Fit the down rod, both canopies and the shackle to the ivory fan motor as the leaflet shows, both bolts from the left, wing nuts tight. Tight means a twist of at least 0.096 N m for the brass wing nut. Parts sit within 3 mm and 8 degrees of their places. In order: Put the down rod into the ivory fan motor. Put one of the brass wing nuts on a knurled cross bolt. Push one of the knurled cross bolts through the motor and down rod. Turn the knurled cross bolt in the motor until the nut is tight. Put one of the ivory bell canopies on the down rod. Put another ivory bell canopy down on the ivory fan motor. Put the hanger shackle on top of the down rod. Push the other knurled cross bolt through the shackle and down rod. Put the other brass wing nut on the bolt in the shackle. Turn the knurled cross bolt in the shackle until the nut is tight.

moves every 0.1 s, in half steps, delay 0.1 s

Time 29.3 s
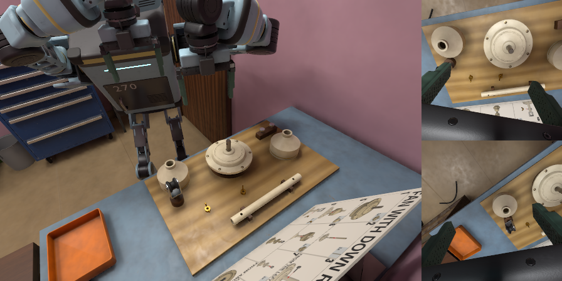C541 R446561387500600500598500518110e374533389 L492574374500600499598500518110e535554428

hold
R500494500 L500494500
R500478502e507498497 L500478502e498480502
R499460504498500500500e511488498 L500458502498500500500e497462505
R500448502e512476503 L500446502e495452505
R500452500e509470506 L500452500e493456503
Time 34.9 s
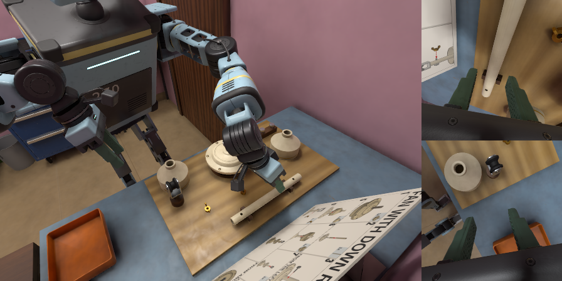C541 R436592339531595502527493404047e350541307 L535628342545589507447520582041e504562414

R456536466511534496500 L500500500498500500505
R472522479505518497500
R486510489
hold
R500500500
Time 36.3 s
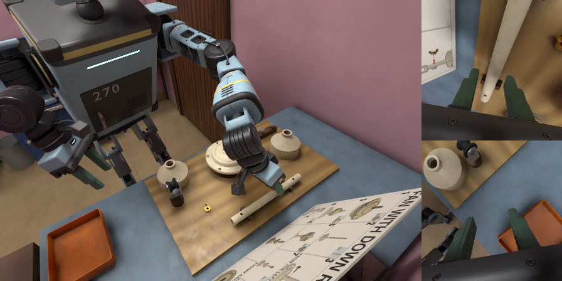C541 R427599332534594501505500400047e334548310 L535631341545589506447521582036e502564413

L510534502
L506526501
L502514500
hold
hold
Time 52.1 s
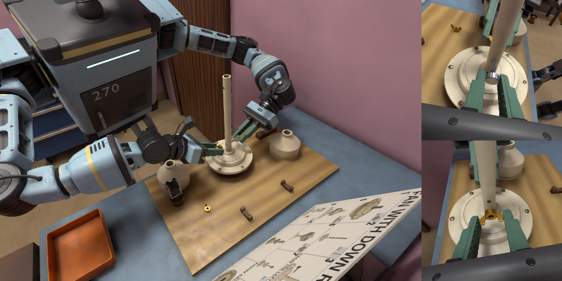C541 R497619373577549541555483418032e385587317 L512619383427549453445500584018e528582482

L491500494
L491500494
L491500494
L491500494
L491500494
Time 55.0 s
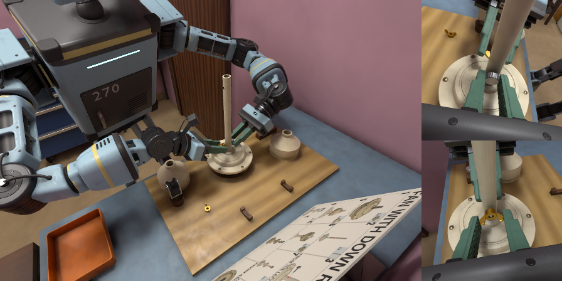C541 R500619375578549538550486415032e388590319 L507619380425549456450501586018e528583478

R502500502538502523500 L500498498438500464500
R502500502542502524500 L501498496435502463500
R502500502542500524500 L499498496435502463500
R500500502538500521500 L498498498438502464514
R500500500524500514500 L497498497460502477507
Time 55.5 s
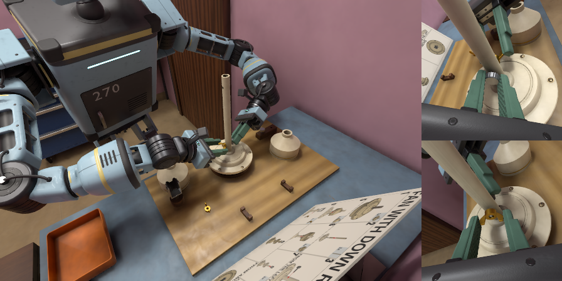C541 R500619376568547556549528417032e389588319 L508619379440538429460562567019e525587491

R498500500 L495498497486502491500
hold
R500500498497502497500 L498502502507502504500
R500500498485502493500 L501504506536502522500
R500500498474500486500 L503506507567502540500
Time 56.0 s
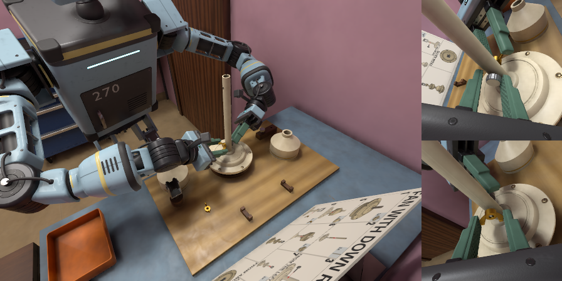C541 R500619376567546558547533418032e390590320 L508618379441535427463568563026e523590494

R500500498468500480500 L503506505582500547500e525460434
R500500498468500480500 L501504504585500550500
R500500498467500482500 L499500506585500550500
R502500498467500482500 L499500506588500548500
R500500498468500480500 L499498504586500548500
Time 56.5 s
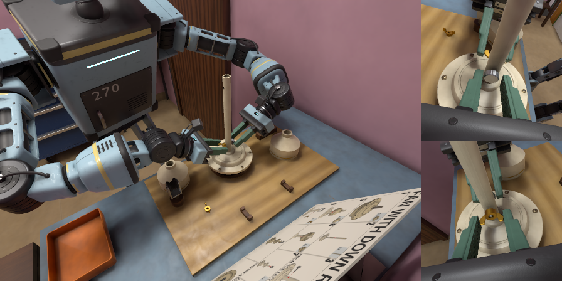C541 R500619376575550543550499413032e389586318 L508619381421548461450487586026e528582477

R500500498471500483500 L498498502575500541488
R500500498495500497500e500498498 L498502500515502507500
R500500500520500511500e506476491 L500502498451502471500e509496551
R502500500531500517500 L502502498418500453500
R502500500532500520500 L503502497413500450500
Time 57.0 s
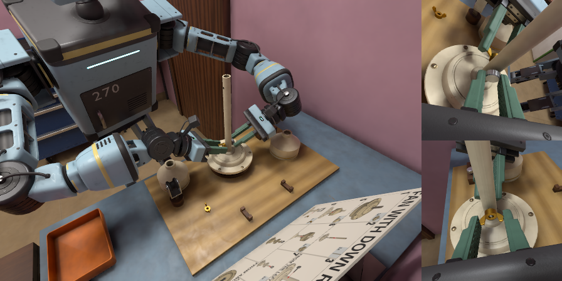C541 R500619376577549541551493414032e389587318 L508619381418547468451472583019e528581468

R502500500532502520500 L501500496413502450492
R500500500534502520500 L501500496413502450500
R500500500532502520500 L501498496415502450500e480528571
R502500500531502517500 L502498498422502454500
R502500500520502511500 L502498500451500471500
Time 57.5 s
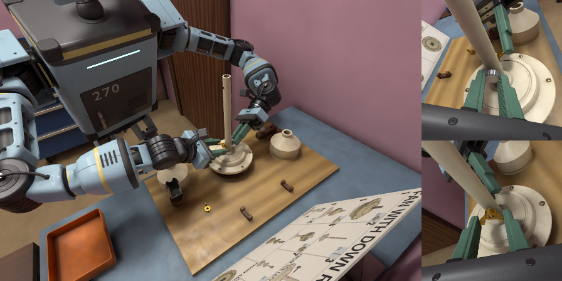C541 R500619376568547556549529417032e390585318 L508619379439539431459559570019e525587490

L500498500482500488500
L500500500497500497500
L498500500
hold
L500500500500500500515
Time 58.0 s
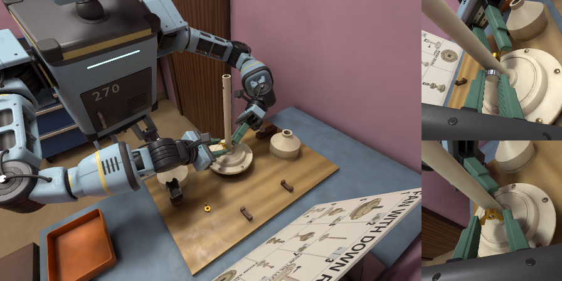C541 R500619376567546559547535419032e390588319 L509619379443534425465572560019e523590495

L500500500500502500507
hold
hold
R500500500497500497500 L500500500505498503500
R500500498480500489500 L500500500534500522500
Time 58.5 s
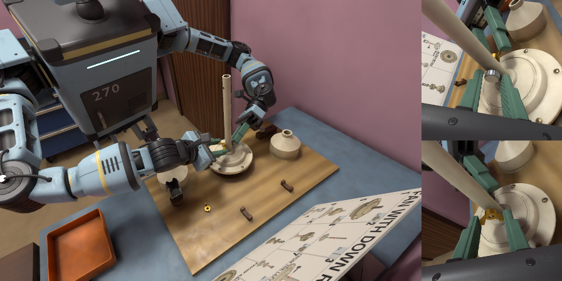C541 R500619376567546559547535419032e390588319 L509619379442534426465572560026e523590494

R501500496462500479500 L500500502567500540500
R501502496454500475500e505456487 L500500502580500545500
R500502498456500476500 L499504504576500544500
R500502498456500476500 L497502503578500546500e513476423
R500502498455500473500 L497502503582502547500
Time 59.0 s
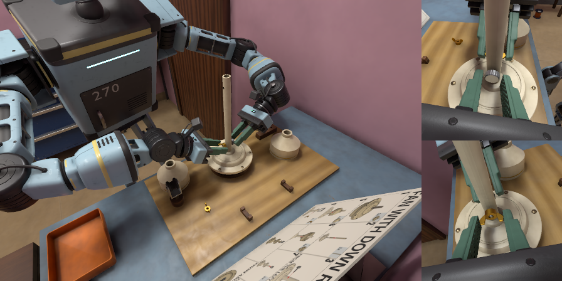C541 R500619376576550542550495414032e391581317 L508619380427548451450510586026e527584482

R501500496451500473500 L498496502584502547500
R503500497451500473500 L497498503584500547488
R502500498480500487500 L500500502537500519500
R500502500520500511500 L500502498468500480500
R500502502541500526500 L500502498424500456500e510500584
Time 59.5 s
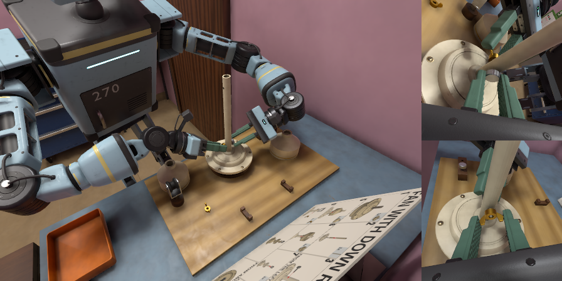C541 R500619375585546528546462420032e388592320 L508619381413543477456451576019e527581462

R500502502547500529500 L501502496413500450500
R500502502547502527500 L503500497417502451492
R500500500543502526500e509474496 L503500495422502454500
R502500500543502526500e505500503 L503498495424500456500
R502500500545502527500 L503498497420500455500
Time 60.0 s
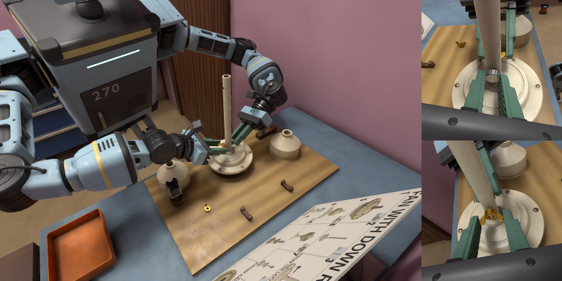C541 R500619376572549548550510414032e390581317 L508619380433546441453535581018e527584484

R502500500529502517500 L503498497447500470514
R502502498493502496500 L500500498513502507508
R503502497464500480500 L500502502563502537500
R500502498456498476500e499486494 L497502503578500544500e523464435
R500502498456500476500 L497504503578500544500
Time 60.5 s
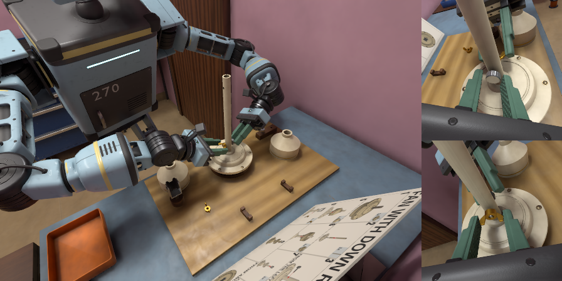C541 R500619376573549548550510414032e391581317 L509619380433545441453536581026e526586488

R500502498455500473500 L499500504580500547500
R500500498453500473500 L497498503584500547500
R500500498451500473500 L497500503586502548500
R502500498460500477500 L497500503569502538487
R502500498497500497500 L500500502507500504500e502494492
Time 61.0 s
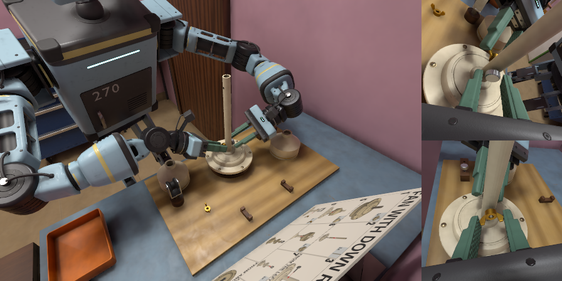C541 R500619375584546527546462420032e388590319 L508619381413543477456452576024e528581466

R500502500531500517500 L500502498445500469500e509494561
R500502502545500529500 L503502497418500453500
R500502502547502529500 L503500497415500450492
R500502500547502529500 L503500497416500453500
R500502500545502527500e506492499 L503498497420502453500
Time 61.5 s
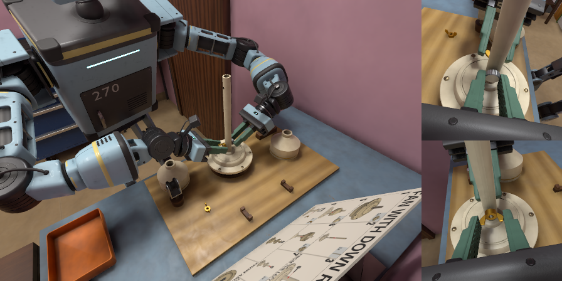C541 R500619376576549542551496414032e390584317 L508619380427549452450510586019e528582478

R502502500545502527500 L503498495418502453500
R500500500543502526500 L503496497424500456514
R502500500511502507500 L502498498478500489507e496504518
R502502498474502486500 L500500502543500526500
R501502496456500476500 L498500502576500544500
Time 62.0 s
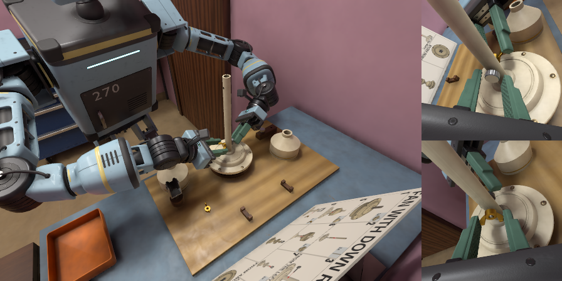C541 R500619376569548554548525416032e391585318 L509619379439539431459558570026e524588493

R501502496455498473500e494504501 L497504503582502545500
R500502498455500473500e485546511 L499502506582502547500
R500500498453500473500 L497500503584500547500
R501500496451500473500 L497502503586500548500
R503500497453500473500 L497496503582500547488
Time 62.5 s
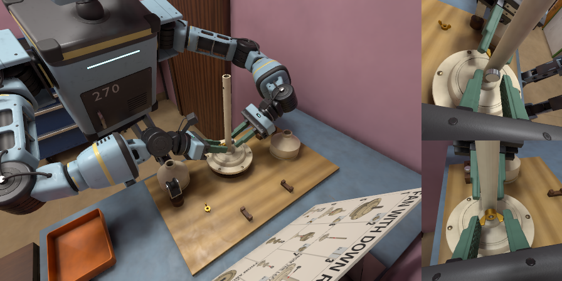C541 R500619376581548533549475416032e389588318 L508619381418547467452474584026e528581473

R502500498480500487500 L498498502534500520500
R500500500518500510500 L500502498468500480500
R500502502541500526500 L501502496426500457500e508498582
R500502502549502529500 L501502496415500450492
R500502502547502529500 L501500496415502450500
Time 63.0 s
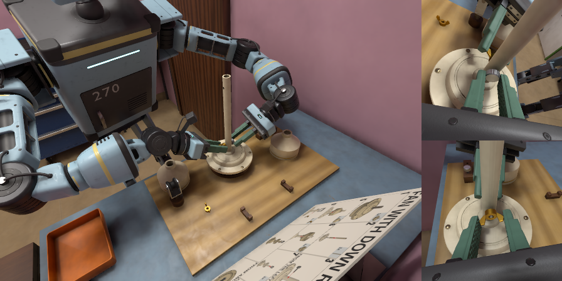C541 R500619376580549536550481415032e389589319 L508619380421548462450484585018e528581471

R502502500545502527500e509482498 L503498497416502453500
R502502500545502527500e505510505 L503498497418502453500
R502500500547502529500 L503496495416500453500
R500500500536502522500 L503496497438500466500
R502500500516502510500 L502498498471500483500
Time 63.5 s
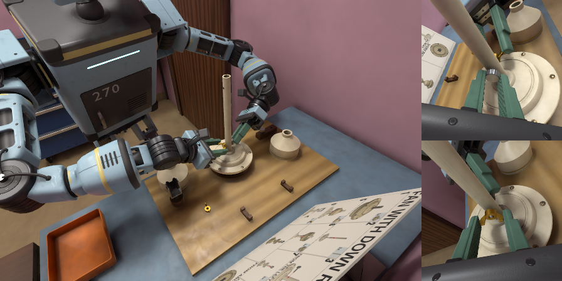C541 R500619376567547557548531418032e390587318 L509619379441536428462567564018e524588492

L500498498
hold
L500498500500500500514
R500502498487502493500 L498500500522500513507e511480486
R503504497469502481500 L498504502556500535500
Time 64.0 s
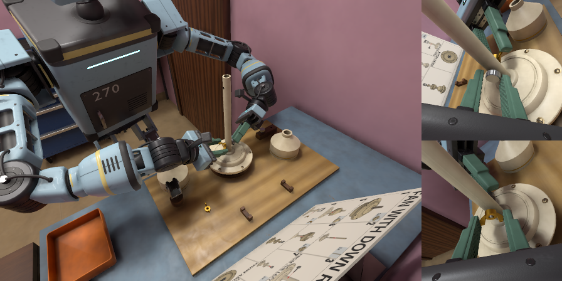C541 R500619376567547558547534419032e390588319 L509618379441534427465571561030e523590494

R501504496457500474500 L497506503578500546500
R501504496453500473500 L497506503584500547500
R500502498452500475500 L499502504584500547500
R500502498452500475500 L497500503586500548500
R501502496453500473500 L498500502586500548500e502482408
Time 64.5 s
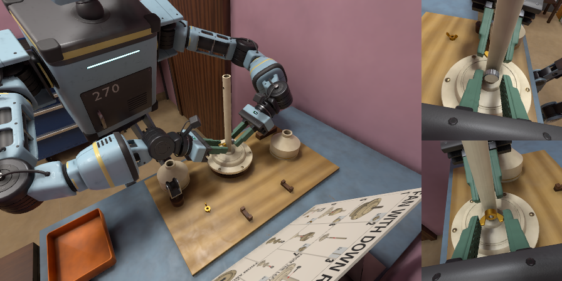C541 R500619376579549538549487414032e390585318 L508619380423548458450496586025e528583479

R503502497453500473500 L498498502586500548500
R502500498 L500498502547500527488
R500502500510500508500 L500502500480500487500
R500502502537500525500e512456484 L502502498431500460500
R500502502547500529500 L502502498415500450500
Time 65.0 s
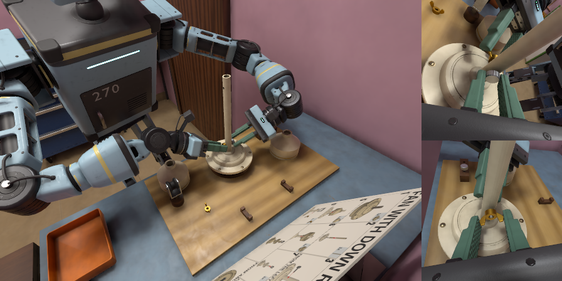C541 R500619375583547531548469418032e388592320 L508619380416545471453463580019e528581465

R500502500547502529500 L503502497415500450500
R500502500545502527500e507478495 L503500497418502453492
R500502500545502527500e503506503 L505498497418502453500
R500502500547504527500 L505498497416500453500
R500502500532504520500 L504498499440500464514
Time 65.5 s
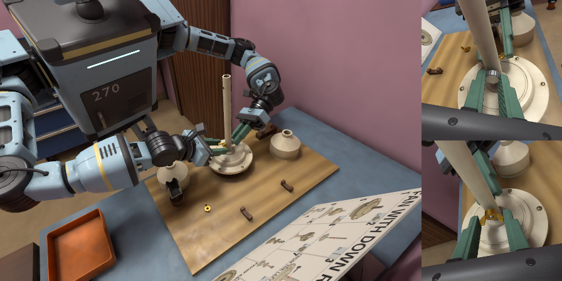C541 R500619376570548553550519416032e391583317 L508619380436542436456548576018e526585487

R502502498496502499500 L502500500504500501507e505488497
R503504497465500482500 L500500502558500534500
R501504496454500475500 L500500502580500545500
R500502498455500473500e491516502 L497504503582500547500
R500502498453500473500 L498502502582500547500
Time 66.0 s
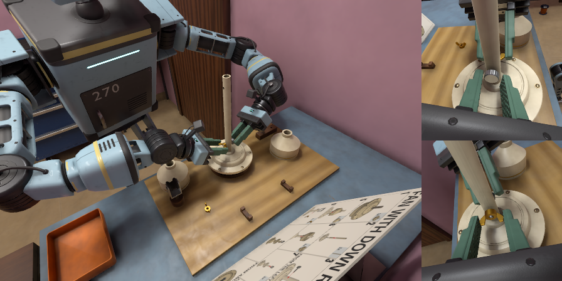C541 R500619376575549544550502413032e391582317 L508619380429547448451520585025e527583485

R500502498451500473500 L497500503584500547500
R500502498451500473500 L497498503586500548500
R500500498460500479500 L497498503569500540488
R500502498494500499500 L498500500507500504500
R500502500531500519500 L500502498446500467500e510494558
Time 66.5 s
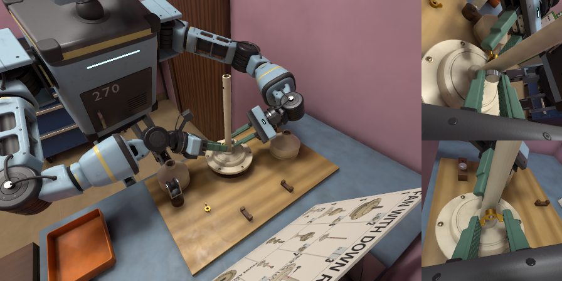C541 R500619375585545526546459421032e388593320 L508619381411541479458446573019e527581463

R500502502547500527500 L500502498418500453500
R500504502549502529500 L501500496413502450492
R500502500547502529500e512474494 L503500497413502450500
R502502500547502529500e505500503 L503500497413502450500
R502502500547502529500 L503498497415500450500
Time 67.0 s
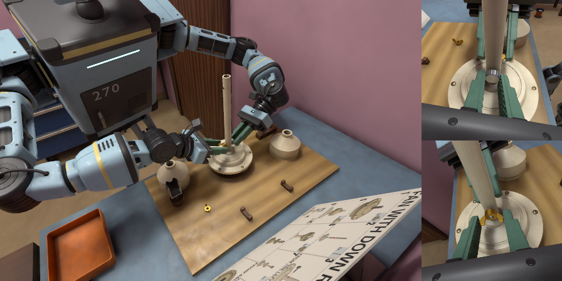C541 R500619376573549547551506414032e390584318 L508619380431546444452528583019e528583483

R500502500540502523500 L503496497431500460514
R502502498505504503500 L500498500493500496507
R503504497469502483500 L500502502553500530500
R501502496452500475500 L500502502578500544500e525462434
R500502498453500473500 L499504504584502547500
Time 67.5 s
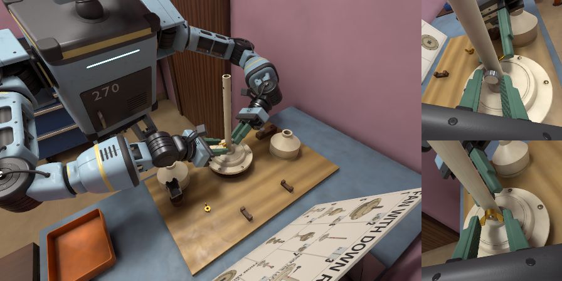C541 R500619376572549549550513414032e390585318 L508619380434544439454540579026e526586489

R500502498455500473500 L499500504585502550500
R500502498453500473500 L497500503585500550500
R502500498451500473500 L497500503586500548500
R502500498458500476500 L498498502573500541488
R500500498491500496500e500502500 L498498500515500507500e500494482
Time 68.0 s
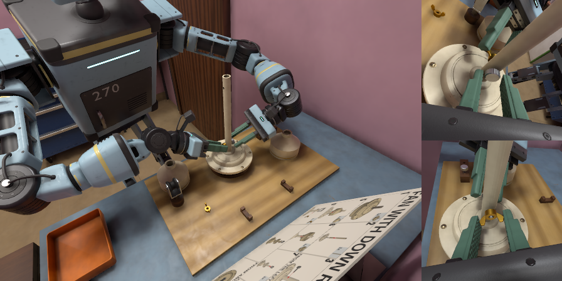C541 R501619375585546528546463419032e388591320 L508619381413543476456453576023e528581467

R500502500527500516500 L500502498451500471500
R500502502545500527500 L501502496418500453500
R500502502549500529500 L503502497415500450492
R500502500547502529500 L503500497416500453500
R500502500545502529500e506488499 L503498497420500453500e489516575
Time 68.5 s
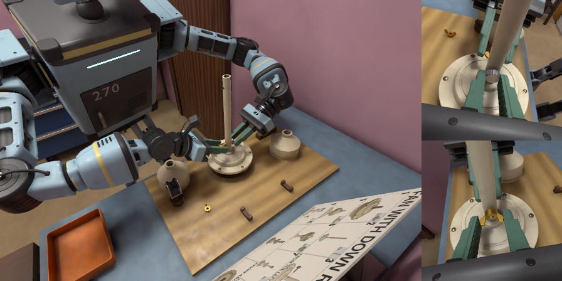C541 R500619376576549542551495414032e390585318 L508619380427548452450508586019e528582478

R500502500545502529500 L503498497420500453500
R500502500545504527500 L503496497418500453500
R500502500533504518500 L503496497444500467500
L500498498476500486500
R500502498502502502500
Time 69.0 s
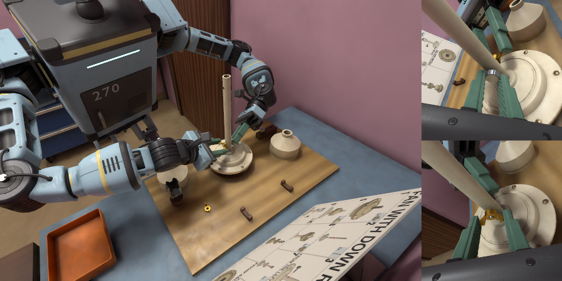C541 R500619376567545559548535419032e391587319 L508619379442534426465572561019e523589494

L500498500
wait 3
L500498500
hold
hold
R500504498480502489500 L500500502534500522515
R501504496460502479500 L500502502568500542507
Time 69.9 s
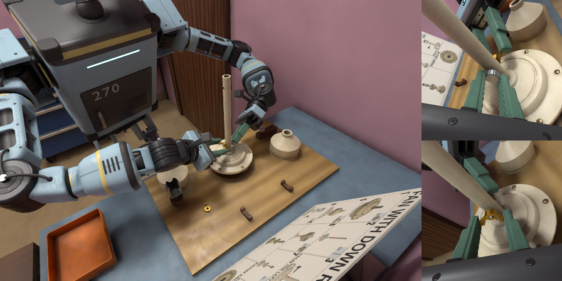C541 R500619376567546558547534419032e391587319 L508619379441535427464570562021e523589494

R501502496452500475500 L502504502582500547500
R500502498452498475500 L499506504582500547500e520468429
R500502498452500475500 L497504503582500547500
R500502498453500473500 L497500503584500547500
R502502498453500473500 L497500503586500548500
